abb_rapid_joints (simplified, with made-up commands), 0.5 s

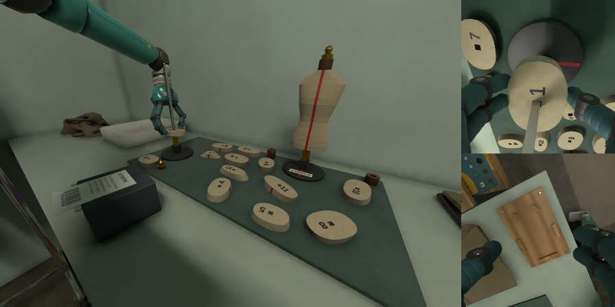R joints 110 106 -82 115 -69 96 38, 363 -399 1092, 0 0 -100, -100 8 0, 72, tips 0 -46 146, 12 44 146, -12 44 146. L joints 41 101 -54 65 -54 80 -12, 340 636 906, -3 -27 -96, 96 26 -10, 54, tips 0 35 145, 12 -34 147, -12 -37 147. Torso joints 467. Base. Head 52 24. Camera 165 72 1051, 57 72 -40, 78 -62 0
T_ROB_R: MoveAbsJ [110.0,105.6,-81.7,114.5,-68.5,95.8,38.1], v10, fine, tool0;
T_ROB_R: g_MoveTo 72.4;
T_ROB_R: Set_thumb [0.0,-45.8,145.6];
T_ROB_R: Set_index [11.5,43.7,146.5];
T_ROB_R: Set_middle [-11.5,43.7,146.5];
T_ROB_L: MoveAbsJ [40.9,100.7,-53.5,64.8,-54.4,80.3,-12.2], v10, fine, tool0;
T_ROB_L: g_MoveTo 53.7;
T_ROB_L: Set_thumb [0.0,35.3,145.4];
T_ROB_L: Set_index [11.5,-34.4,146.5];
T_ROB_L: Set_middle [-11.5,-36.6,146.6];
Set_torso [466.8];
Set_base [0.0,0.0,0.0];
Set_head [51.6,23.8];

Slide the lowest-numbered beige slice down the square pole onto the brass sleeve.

T_ROB_R: MoveAbsJ [109.9,105.6,-81.8,114.5,-68.5,95.7,38.1], v10, fine, tool0;
T_ROB_R: g_MoveTo 72.7;
T_ROB_R: Set_index [11.5,44.1,146.5];
T_ROB_R: Set_middle [-11.5,44.1,146.5];
T_ROB_L: MoveAbsJ [40.9,100.6,-53.5,64.7,-54.5,80.4,-12.2], v10, fine, tool0;
T_ROB_L: g_MoveTo 75.2;
T_ROB_L: Set_thumb [0.0,47.1,145.4];
T_ROB_L: Set_index [11.5,-46.0,146.5];
T_ROB_L: Set_middle [-11.5,-46.9,146.6];
Set_base [0.0,-0.1,0.0];
